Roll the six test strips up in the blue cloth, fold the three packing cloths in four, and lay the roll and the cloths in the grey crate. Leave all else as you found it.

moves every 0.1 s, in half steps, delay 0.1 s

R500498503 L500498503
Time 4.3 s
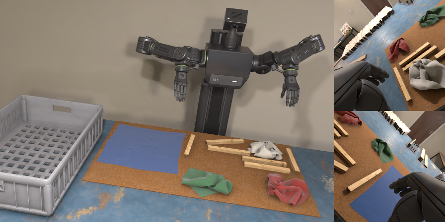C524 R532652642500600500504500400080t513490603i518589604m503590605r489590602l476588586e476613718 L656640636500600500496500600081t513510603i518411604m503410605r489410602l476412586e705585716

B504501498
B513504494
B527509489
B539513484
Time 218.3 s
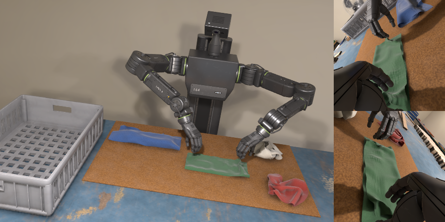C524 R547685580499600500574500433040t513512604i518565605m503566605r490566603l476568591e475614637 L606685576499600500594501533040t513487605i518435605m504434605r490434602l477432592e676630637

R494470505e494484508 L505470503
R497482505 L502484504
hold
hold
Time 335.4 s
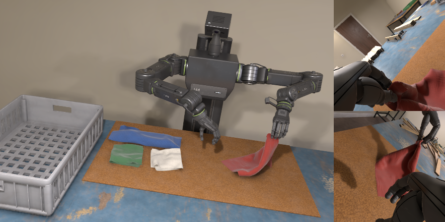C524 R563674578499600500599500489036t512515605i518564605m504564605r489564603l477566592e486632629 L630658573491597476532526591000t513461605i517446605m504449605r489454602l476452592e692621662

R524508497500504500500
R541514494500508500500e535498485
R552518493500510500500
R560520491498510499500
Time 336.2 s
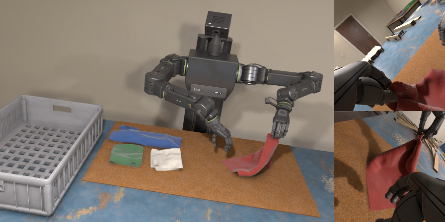C524 R578680576499600500598501480036t512515605i518564605m503564605r489564603l477566592e497632625 L630658573491597476532526591000t513461605i517446605m504449605r489454602l476452592e692621662

R555536492498508499500
R541546494498506499500
R528554498498504499500e534524497
R514554500
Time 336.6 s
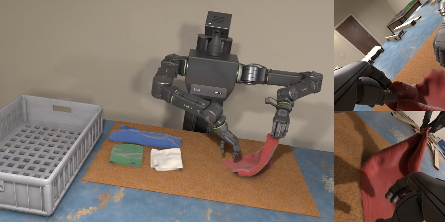C524 R587686574499600501597501476036t512515605i518564605m503564605r489564603l477566592e506636624 L630658573491597476532526591000t513461605i517446605m504449605r489454602l476452592e692621662

R506550502
R500540503
R499528502
R499514502
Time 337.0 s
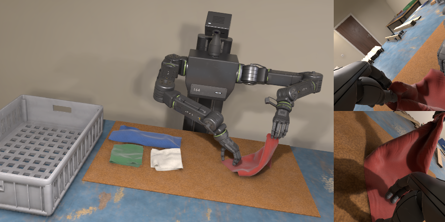C524 R589695574500600500597500475036t512515605i518564605m504564605r489564603l477566592e509640624 L630658573491597476532526591000t513461605i517446605m504449605r489454602l476452592e692621662

hold
hold
Ri500500501
Rm500500501
Rt500503500i500498501m500498501r500496500l500498500
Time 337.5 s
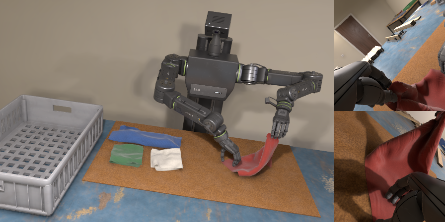C524 R589695574500600500597500475036t512514605i518563605m503564605r489564603l477566592e509640624 L630658573491597476532526591000t513461605i517446605m504449605r489454602l476452592e692621662

Rt500505500i500495500m500495500r500494500l500496500
Ri500494500m500495500r500494500
R498506503t500505500i500493500m500495500r500494500l500496500
Rt500505500i500493500m500495500r500494500l500496500
Rt500505500i500498499m500495500r500494500l500496500
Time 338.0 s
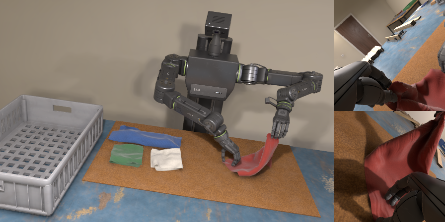C524 R589695574500600500597500475029t512518605i518561606m503559605r489557603l477562592e509641624 L630658573491597476532526591000t513461605i517446605m504449605r489454602l476452592e692621662

Rt500505500i500498499m500495500r500494499l500495500
Rt500506500m500495500r500494499l500495500
Rm500495500r500494500l500495500
Rt501507500m500494500r500495500l500494500
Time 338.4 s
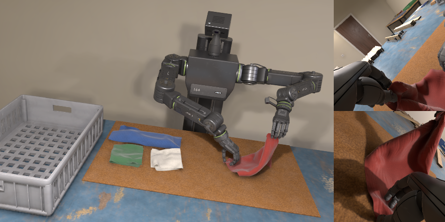C524 R589695574500600500597500475021t512522605i518560606m504553605r489549602l477556592e509641624 L630658573491597476532526591000t513461605i517446605m504449605r489454602l476452592e692621661

Rt501508500m500494500r501495500l500494500
Rt501503499m500494500r501494500l500494500
Rm500494500r500495500l500494500
Rm500494500r500495500l500494500
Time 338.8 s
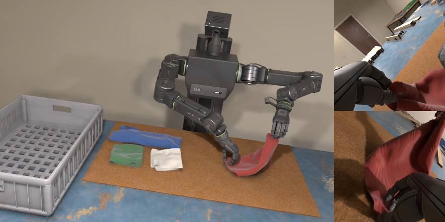C524 R589695574499600500597501475016t512524606i518558605m503546606r490543602l477549592e509640624 L630658573491597476532526591000t513461605i517446605m504449605r489454602l476452592e692621661

Rm500494499l500494500
Rt500504499i500499500m500499499r500505500l500498500
Rt501509498i500497499m500499499l500503499
Rt501513497i500495499m500499499r500505500
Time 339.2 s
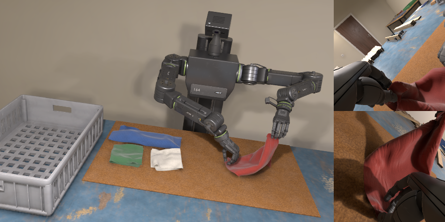C524 R590695574500600500597500475011t512525605i517557605m503541605r490539602l477542592e509641624 L631658573491597476532526591000t513461605i517446605m504449605r489454602l476452592e692621662

Ri500494499l500503500
Rm500498499
R496504502t500506498i500496499r500499500l500499500
Rt500506498m500497499
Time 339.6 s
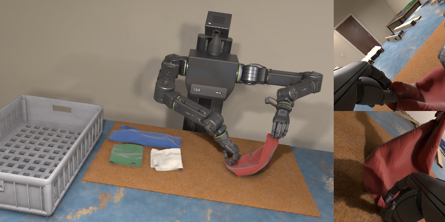C524 R589696574500600500597500475002t513532603i517554604m503541605r490544602l477546592e509641624 L630658573491597476532526591000t513461605i517446605m504449605r489454602l476452592e692621661

hold
Ri500499500
R497504500
hold
Ri500499500
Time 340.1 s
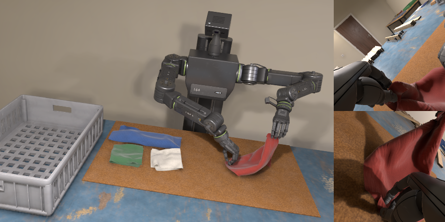C524 R590696574500600500597500475001t513532603i517551604m503541604r490543602l477545591e509641624 L630658573491597476532526591000t513461605i517446605m504449605r489454602l476452592e692621661

Rt500507498m501497499r500499500
R497504500
Rl500499500
R499504502
Rt500507498m500496499
hold
R499504502i500499500
hold
R499504502r500499500
Rt500508497i500499500l500499500
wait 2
R499494502
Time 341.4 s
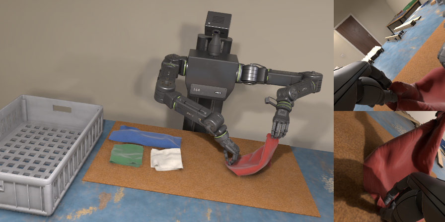C524 R590696574500600500597500475000t513532604i517550604m503540605r490541602l477543591e510641624 L630658573491597476532526591000t513461605i517446605m504449605r489454602l476452592e692621661

R499482502t501514495i500496499m501495498
R500466500t501518493i500494498m501494498
R499454502t501517493i500494498m501493497
R499452502t501516493i500494498m500491496r500499500
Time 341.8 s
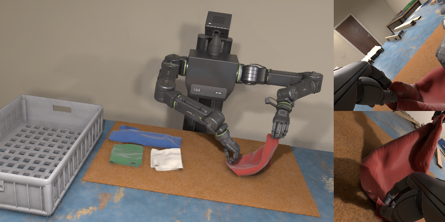C524 R590692573500600500597500475000t515535603i518549604m504542606r490541602l477543591e510640623 L630658573491597476532526591000t513461605i517446605m504449605r489454602l476452592e692621662

R499454502i499493497l500499500
R499464502
R499474502t500514494r500499500
hold
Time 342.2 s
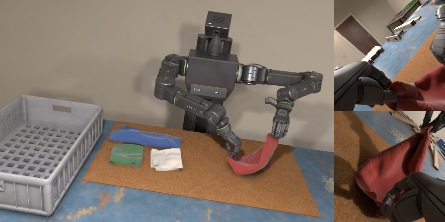C524 R590685573500600500597500475000t515537602i517550604m502538605r490541602l476542591e509636623 L630658573491597476532526591000t513461605i517446605m504449605r489454602l476452592e692621662

R498492503
Rl500499500
hold
hold
hold
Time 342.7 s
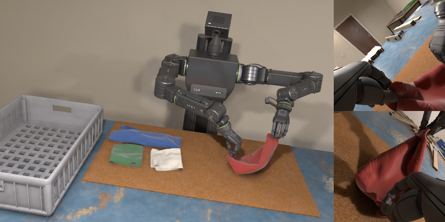C524 R590684573500600500597500475000t515538602i517551604m502538605r489540602l476541591e509635623 L630658573491597476532526591000t513461605i517446605m504449605r489454602l476452592e692621662

hold
R494488501500502497500 L497504500
R492474501500504497500e490482500 L497508500503500500500e496492492
R484452501497508493500 L496518499504500498500
R480438503496508492500 L496522499507500497500
R476426503497510490500 L493528500
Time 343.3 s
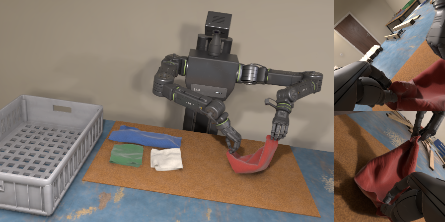C524 R589679573502600499596498472000t515538602i517551604m502538605r489540602l476541591e507633623 L630660573492597477532524592000t513461605i517446605m504449605r489454602l476452592e692620661

R476424503498510489500 L493530500507500497500
R479424502498510489500 L494528498
R479430502497510490500 L496526499507500497500
R480438503497510490500e471470509 L496522499
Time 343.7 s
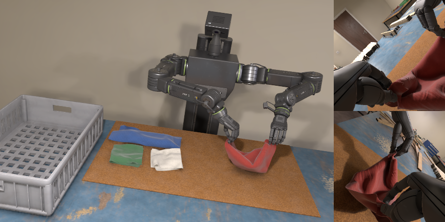C524 R585667573508600497594491467000t515538602i517551604m502538605r489540602l476541591e500627624 L629665572493598481532521592000t513461605i517446605m504449605r489454602l476452592e691621659

R483448503497508493500 L496518499504500498500
R486460502499506494500 L496514499
R490470503 L497508500503500500500
R493482503500502497500
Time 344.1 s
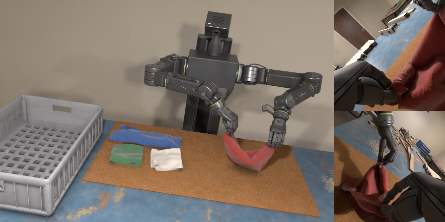C524 R583658573512599495592487463000t515538602i517551604m502538605r489540602l476541591e496623626 L629669572494598483533518593000t513461605i517446605m504449605r489454602l476452592e690621657

L498500503
hold
hold
L499498502
hold
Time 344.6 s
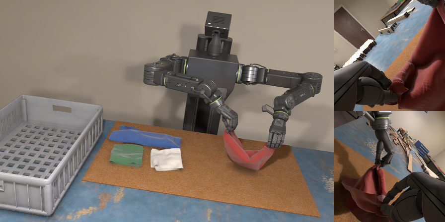C524 R583657573513599495592486462000t515538602i517551604m502538605r489540602l476541591e495622626 L629669572494598484533517593000t513461605i517446605m504449605r489454602l476452592e690621657

hold
R496490502498502499500 L508492503503502502500t502480491i500511496m500506497r500499500l500499500
R494478501498506496500 L515484506509502509500t501496498i500502499m500498499r500492501l500492501
R492464501495510494500 L520478507513502516500t500518501i500491500m500488500r500483501l499486501
R492454501493512493500 L519476508514502525500t500524500i500486500m500486500r500480500l501483500
R490450500494514491500 L515480506515504528500t500528499i500486500m500486500l501487499
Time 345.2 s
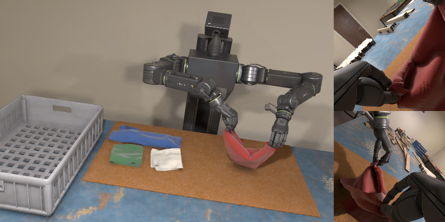C524 R582654573514599493590485460000t515538602i517551604m502538605r489540602l476541591e494621627 L631667573489599488533515593005t513463605i517445605m503445605r489446603l476444593e691621658

R488446499494514491500 L512482504515504530500t500517499i500493500m500493500l501491499e504502508
R488446499494514491500 L509486504515504530500e502500504
R487446501493514490500 L509486504515502530500
R489446502493516490500 L508488506515502530500
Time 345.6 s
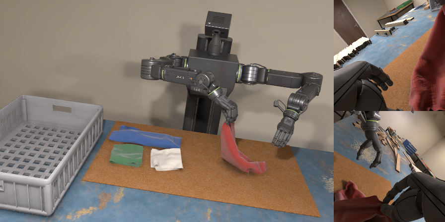C524 R581645572518598488586479453000t515538602i517551604m502538605r489540602l476541591e491616628 L633664573472596497533512594044t513489604i518432605m503432605r489432602l477430592e692622661

R489446502493516490500 L507488505517502532500
R490446500493516490500 L505488503517502532500
R490446500494514491500e488472514 L505488503515502530500
R490446500494514491500e491470513 L505488503515502530500
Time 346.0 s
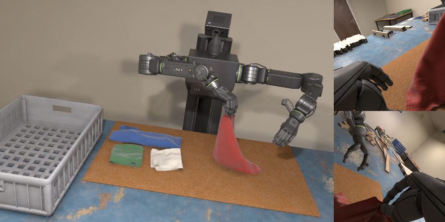C524 R579636572522596482579471446000t515538602i517551604m502538605r489540602l476541591e488612630 L634662574455589507532509594045t513490604i518432605m503432605r489432602l477430592e692623661

R488446499493514493500 L505490506515502530500
R487446501491514491500 L505490506514502532500
R489448502493514490500 L504490505514502532500
R489448502493516490500 L505490503515502530500
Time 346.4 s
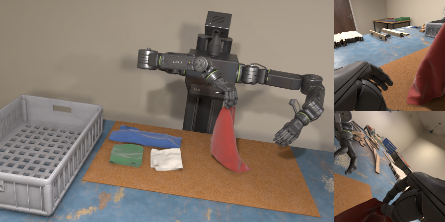C524 R578627571525594476573465441000t515538602i517551604m502538605r489540602l476541591e486607633 L635660575440578516532506595045t513490604i518432605m503432605r489432602l477430592e692625661

R490446500494516491500 L504492505515502530500
R490446500494516491500 L504492505515502530500
R490448500494514491500 L504492505515502530500
R490454500493512493500e497478510 L504492505515502528500
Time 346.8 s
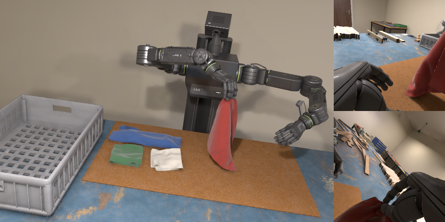C524 R576618571528591471565459436000t515538602i517551604m502538605r489540602l476541591e485603635 L635659576427564523532503595045t513490604i518432605m503432605r489432602l477430592e692627660

R490460500495510494500e497480510 L502494504511502525500
R492470501495508494500e501486506 L502494504509502519500e496518492
R493478503496506495500e501488506 L502496504507502515500
R496486502e502496501 L500498503
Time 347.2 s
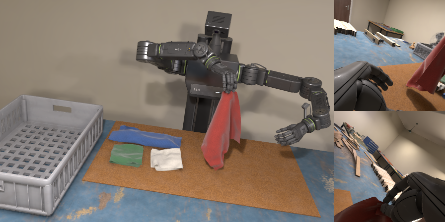C524 R575611570530589466559455434000t515538602i517551604m502538605r489540602l476541591e484600637 L636657576418550528533501594045t513490604i518432605m503432605r489432602l477430592e691629659

hold
hold
hold
hold
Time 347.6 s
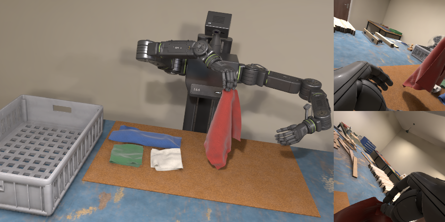C524 R575609570530588464558453433000t515538602i517551604m502538605r489540602l476541591e484599637 L636657576417547530533500594045t513490604i518432605m503432605r489432602l477430592e691630658

hold
hold
hold
hold
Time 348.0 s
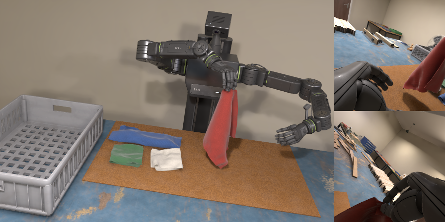C524 R575609570530588464558453433000t515538602i517551604m502538605r489540602l476541591e484599637 L636657576417547530533500594045t513490604i518432605m503432605r489432602l477430592e691630658

hold
hold
hold
hold
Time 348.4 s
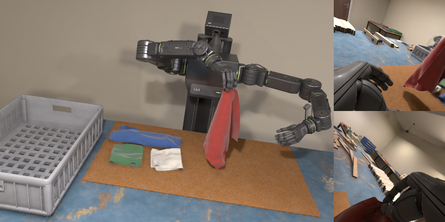C524 R575609570530588464558453433000t515538602i517551604m502538605r489540602l476541591e484599637 L636657576417547530533500594045t513490604i518432605m503432605r489432602l477430592e691630658

hold
hold
hold
hold
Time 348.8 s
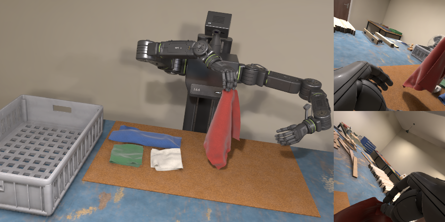C524 R575609570530588464558453433000t515538602i517551604m502538605r489540602l476541591e484599637 L636657576417547530533500594045t513490604i518432605m503432605r489432602l477430592e691630658

hold
hold
hold
hold
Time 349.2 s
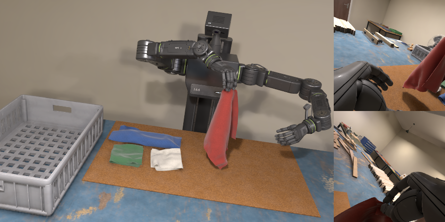C524 R575609570530588464558453433000t515538602i517551604m502538605r489540602l476541591e484599637 L636657576417547530533500594045t513490604i518432605m503432605r489432602l477430592e691630658

hold
hold
hold
hold
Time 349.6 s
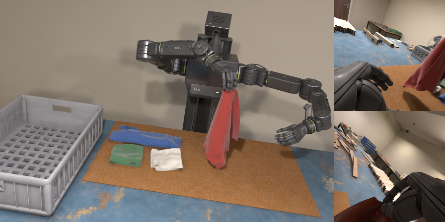C524 R575609570530588464558453433000t515538602i517551604m502538605r489540602l476541591e484599637 L636657576417547530533500594045t513490604i518432605m503432605r489432602l477430592e691630658

hold
hold
hold
hold
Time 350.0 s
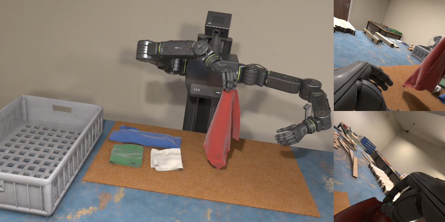C524 R575609570530588464558453433000t515538602i517551604m502538605r489540602l476541591e484599637 L636657576417547530533500594045t513490604i518432605m503432605r489432602l477430592e691630658

hold
hold
hold
hold
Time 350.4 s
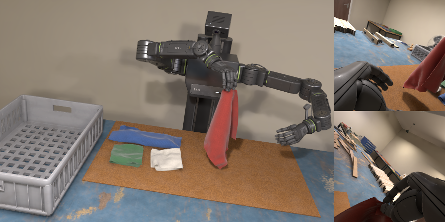C524 R575609570530588464558453433000t515538602i517551604m502538605r489540602l476541591e484599637 L636657576417547530533500594045t513490604i518432605m503432605r489432602l477430592e691630658

hold
hold
hold
hold
